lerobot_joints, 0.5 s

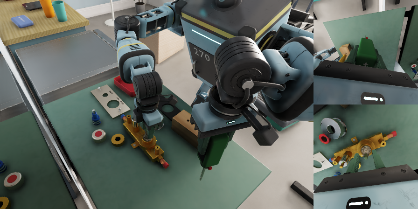R joints 116 -2 -96 72 -87 86 -95, 500 77 941, 0 -1 -100, 18 98 -1, 38. L joints 143 53 -100 93 109 -103 109, 499 327 1137, -1 0 -100, 93 -37 -1, 42. Torso joints 432. Base. Camera 767 456 1517, -45 -56 -69, -79 61 2
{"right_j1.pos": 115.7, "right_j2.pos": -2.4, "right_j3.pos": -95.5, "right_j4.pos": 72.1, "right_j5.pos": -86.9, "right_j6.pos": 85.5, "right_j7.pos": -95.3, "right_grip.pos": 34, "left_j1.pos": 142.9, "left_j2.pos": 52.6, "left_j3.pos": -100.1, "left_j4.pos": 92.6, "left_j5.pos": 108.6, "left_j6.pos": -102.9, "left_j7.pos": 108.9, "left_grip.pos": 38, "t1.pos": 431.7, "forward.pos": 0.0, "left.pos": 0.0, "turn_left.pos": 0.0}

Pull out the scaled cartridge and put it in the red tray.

{"right_j1.pos": 114.0, "right_j2.pos": -2.4, "right_j3.pos": -96.6, "right_j4.pos": 71.9, "right_j5.pos": -88.2, "right_j6.pos": 83.9, "right_j7.pos": -95.4, "right_grip.pos": 34, "left_j1.pos": 143.0, "left_j2.pos": 52.5, "left_j3.pos": -100.1, "left_j4.pos": 92.5, "left_j5.pos": 108.7, "left_j6.pos": -103.0, "left_j7.pos": 109.0, "left_grip.pos": 27, "t1.pos": 431.8, "forward.pos": 0.0, "left.pos": 0.0, "turn_left.pos": 0.0}
